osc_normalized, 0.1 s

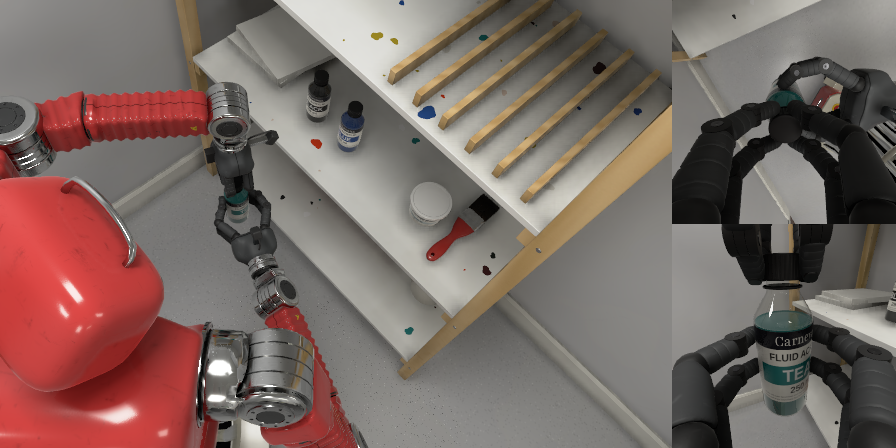R 515 -133 41, 91 42 -2, 42 -91 -1, 43, tips 18 -29 146, 18 30 146, -18 30 146, -18 -30 146. L 519 -131 119, 0 0 -100, -92 -40 0, 6, tips 20 10 146, 18 -11 147, -18 -9 145, -18 11 147. Camera -58 -247 1145, 44 -8 -90, 3 -99 11

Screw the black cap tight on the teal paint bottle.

[0.000, 0.000, 0.000, 0.000, 0.000, 0.000, 0.55, 0.000, 0.000, 0.000, 0.000, 0.000, 0.000, 0.000, 0.000, 0.000, 0.000, 0.000, 0.000, 0.005, 0.003, 0.001, -0.007, -0.002, -0.263, 0.92, 0.000, 0.000, 0.000, 0.000, 0.000, 0.000, 0.000, 0.000, 0.000, 0.000, 0.000, 0.000]
